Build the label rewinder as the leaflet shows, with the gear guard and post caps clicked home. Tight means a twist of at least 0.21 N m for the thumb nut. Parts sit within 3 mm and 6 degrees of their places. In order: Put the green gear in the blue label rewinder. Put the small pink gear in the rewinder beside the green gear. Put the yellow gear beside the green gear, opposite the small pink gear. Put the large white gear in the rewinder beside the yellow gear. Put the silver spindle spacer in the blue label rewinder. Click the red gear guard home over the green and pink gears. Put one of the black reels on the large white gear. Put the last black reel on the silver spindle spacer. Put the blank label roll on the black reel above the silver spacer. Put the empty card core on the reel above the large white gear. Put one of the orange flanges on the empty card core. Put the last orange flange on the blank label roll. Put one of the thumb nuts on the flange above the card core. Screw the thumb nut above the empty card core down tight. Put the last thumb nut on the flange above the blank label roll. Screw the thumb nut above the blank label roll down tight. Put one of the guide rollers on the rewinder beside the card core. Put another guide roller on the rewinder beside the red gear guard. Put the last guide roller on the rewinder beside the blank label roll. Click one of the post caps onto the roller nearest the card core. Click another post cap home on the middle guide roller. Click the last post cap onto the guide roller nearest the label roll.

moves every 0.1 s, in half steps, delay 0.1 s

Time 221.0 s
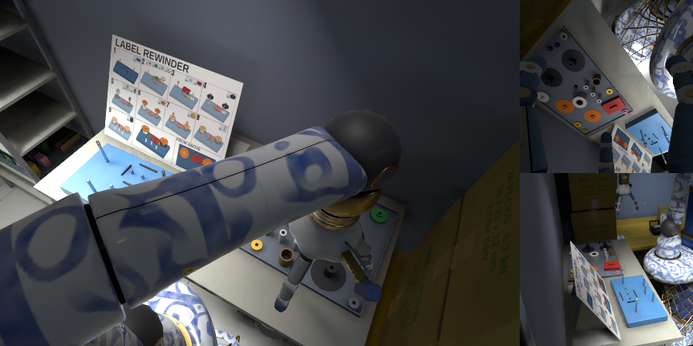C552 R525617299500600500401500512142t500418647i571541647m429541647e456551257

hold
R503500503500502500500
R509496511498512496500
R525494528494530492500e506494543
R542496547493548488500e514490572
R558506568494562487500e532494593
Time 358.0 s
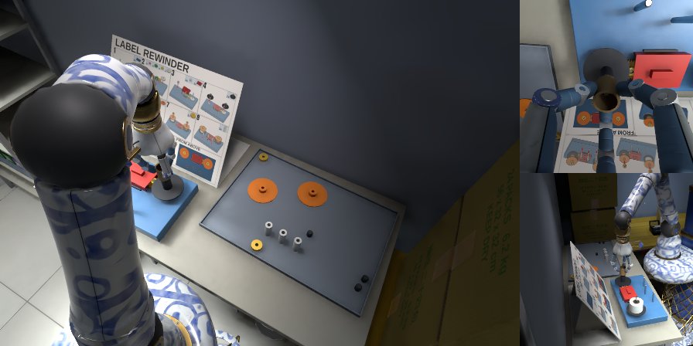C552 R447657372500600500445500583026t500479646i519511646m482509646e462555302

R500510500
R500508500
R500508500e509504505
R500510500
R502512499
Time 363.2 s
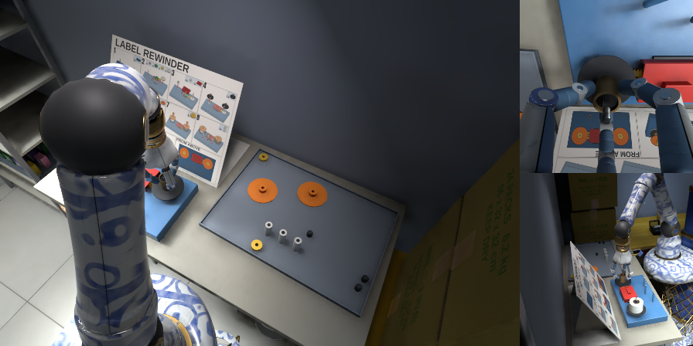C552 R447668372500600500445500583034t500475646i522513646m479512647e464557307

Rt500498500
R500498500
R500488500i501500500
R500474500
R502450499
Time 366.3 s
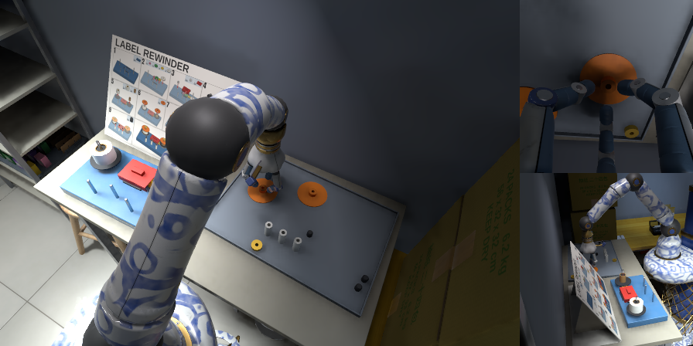C552 R510678379500600500442500581032t500476646i521512646m479512646e489568315

R497508499
R500510500
R500510500
R499512498
R500512500
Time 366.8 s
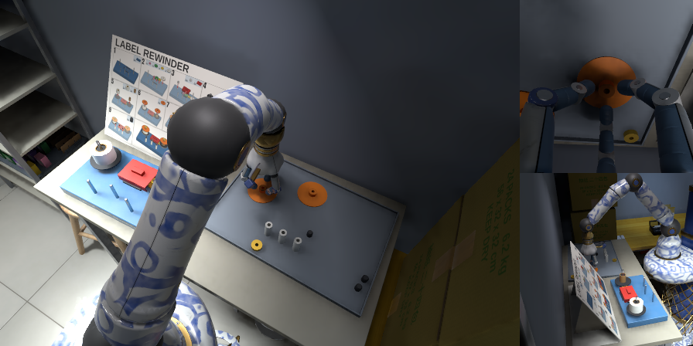C552 R509680379500600500442500581032t500476646i521512646m479512646e489569316

R500512500t500502500i498499500m502499500
R500510500t500504500i496498500m504498500
R500510500t500504500
Rt500504500i496498500m504498500
Rt500504500i496498500m504498500
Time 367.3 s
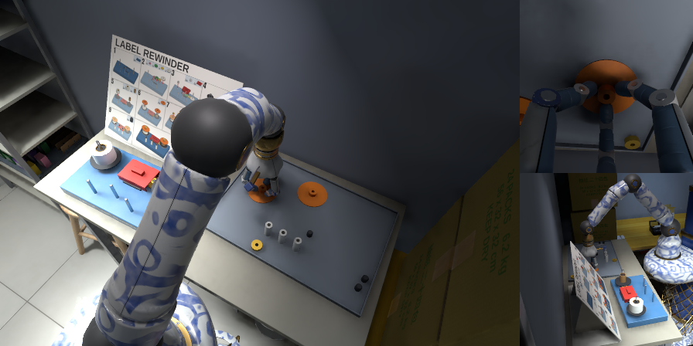C552 R509683379500600500442499581024t500480646i517510646m483510646e490570317

Rt500504500i496498500m504498500
Rt500504500i496498500m504498500
Rt500500501i501500500m504498500
Rt500502499i497498499m503498499
Rt500508496i489494494m510494494
Rt500514493i482490490m516490490
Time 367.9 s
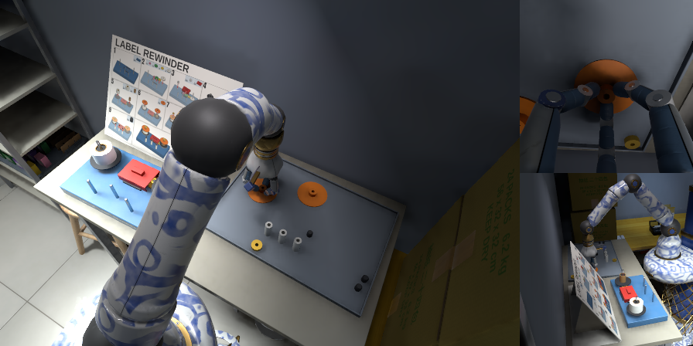C552 R509683379500600500442499581017t500483646i515508646m487508646e490570317

Rt500515492i481489488m517489488
Rt500514493i482489489m516490489
R500498500
R499486498i483489490m516490490
R499470498
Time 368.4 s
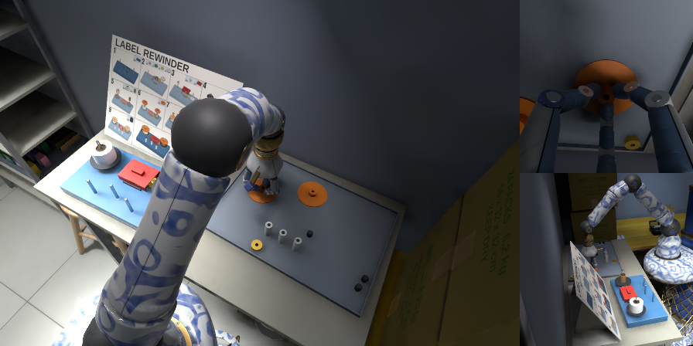C552 R509682379500600500442500581015t500484646i513508646m488508645e490570317

R495442498
R487416499
R471402498
R455400496
R431412493498502501500
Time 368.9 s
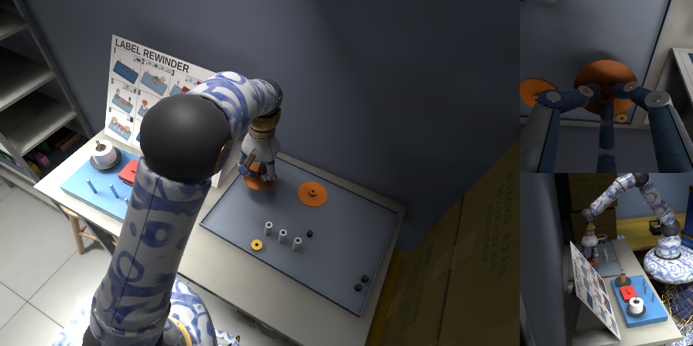C552 R504661378500600501442499581015t500484646i513508646m488508645e482562308

R415428491
R400450491
R392470488500502500500
R386486489
R384494490499502503500
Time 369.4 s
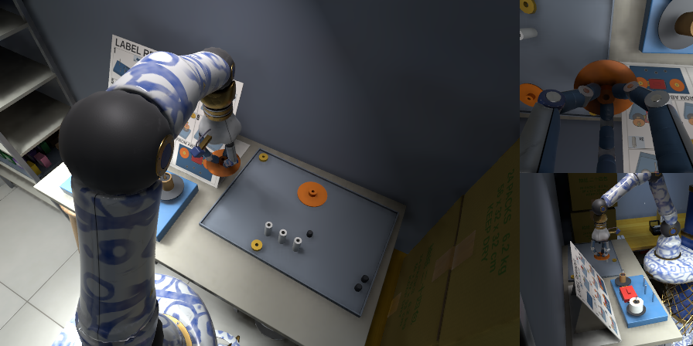C552 R478649375501600501443500582015t500484646i513508646m488508645e469555300

R386500489499502503500i484488490m515489491
R390502487
R401504489498502501500
R418508492
R446514496501502502500
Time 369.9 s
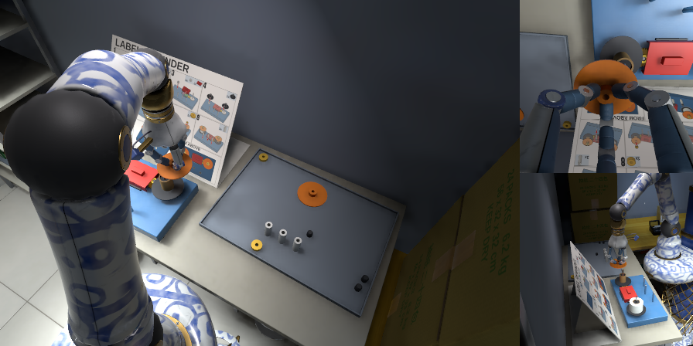C552 R451650372501600500445501583015t500484646i513508646m487508646e462554299

R470514496
R488508499
hold
R500500500
hold
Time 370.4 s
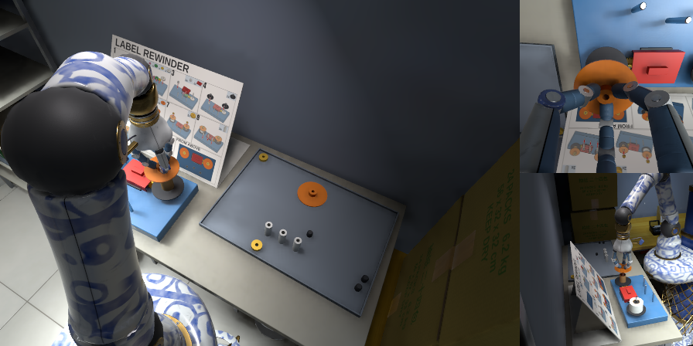C552 R447652371500600500445500584015t500484646i513508646m487508646e461554299

R500500500
R501502502
R501504502
R501508502
R500510500
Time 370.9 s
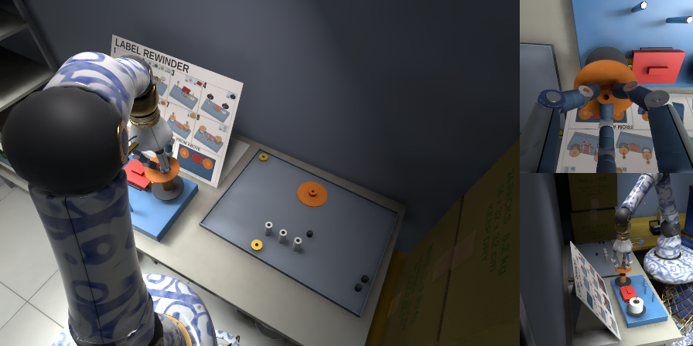C552 R447653372500600500445500584015t500484646i513508646m487508646e461554300

R500512500
R500512500
R500510500
R500510500
Ri485487490
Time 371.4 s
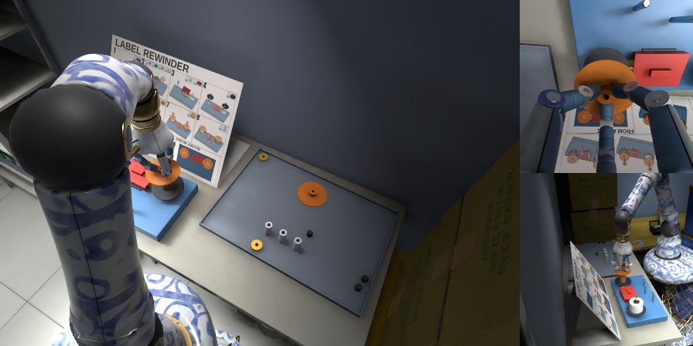C552 R447656372500600500445500584015t500484646i513508646m487508646e462555301

R500502500
hold
hold
R500502500
R500506500
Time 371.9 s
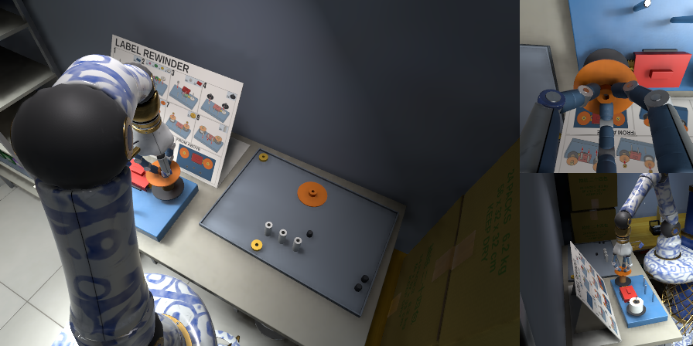C552 R447657372500600500445500584015t500483646i514507646m488507646e462555302

R500512500
R500516500
R500516500
R500516500
R500512500
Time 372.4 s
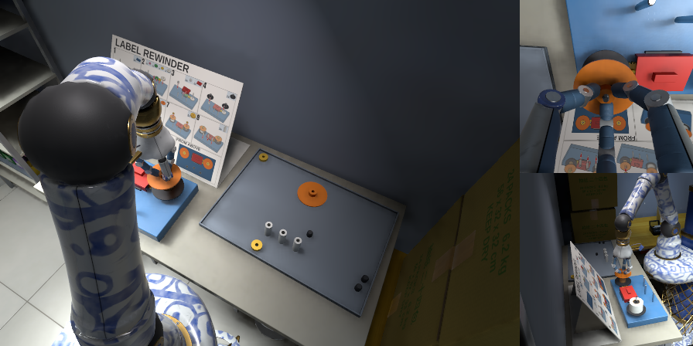C552 R447661372500600500445500584015t500483646i514507646m488507646e462556304

R500508500m514489491
hold
R500504500
hold
hold
R500500500
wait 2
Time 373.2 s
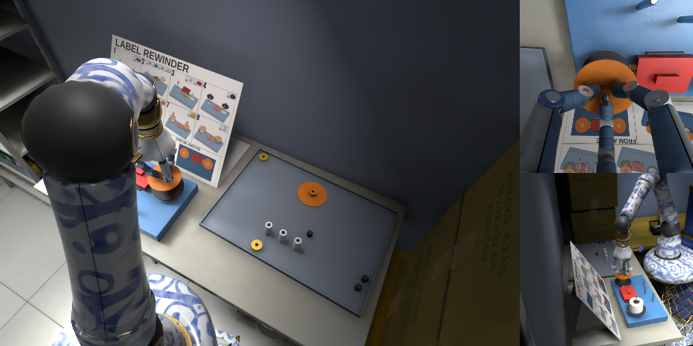C552 R447661372500600500445500584015t500483646i514507646m488507646e462556304

hold
R500500500
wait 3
Rt500511495i488492493m509492494
Rt500503499i497498499m503498499
Rt500499500i501500500m499500500
Rt500499500i501500500m499501500
Rt500498500i502501500m499501500
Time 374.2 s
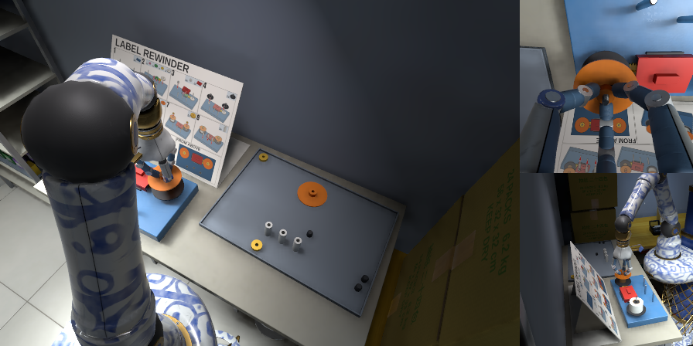C552 R447661372500600500445500584019t500482646i515508646m486508646e462556304

Rt500498500i502501500m498501500
Rt500496500i503501500m497501500
Ri503501500
Rt500497500i503501500
Rt500498500i503501500m499501500
R500498500
R500488500i501500500
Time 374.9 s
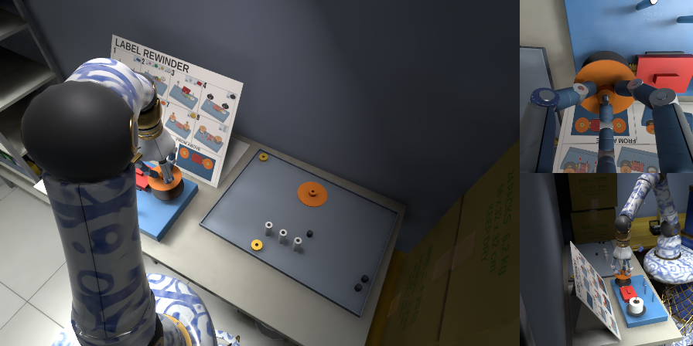C552 R447661372500600500445500584027t500477646i519510646m483510646e462556304

R502476499t500501500m499501500
R504460498t500501500i499501500m498501500
R513450499t500499500i501502500m496502500
R538452503i502502501
R567466503
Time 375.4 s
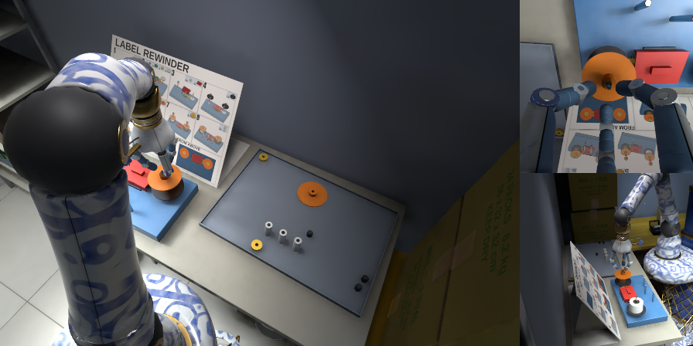C552 R450651372500600501445500584030t500477646i520511646m480512646e461554299

R592478505t500499500
R606488503
R611496504500502500500m500500501
R611500504
R611500504499502498500
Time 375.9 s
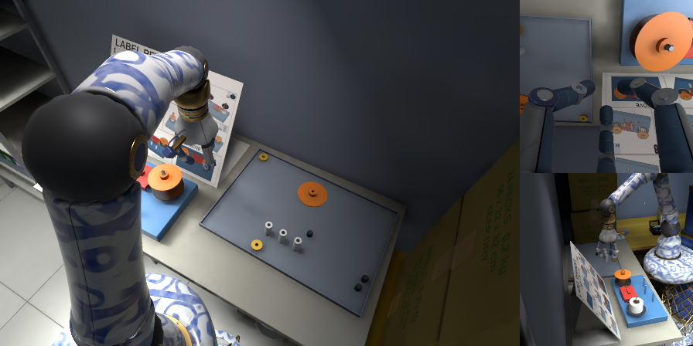C552 R477648373499600501446499584033t500476646i521512647m479512647e467554298

R611500504
R609500505499502498500
R609502505
R609506505
R611512504501502497500
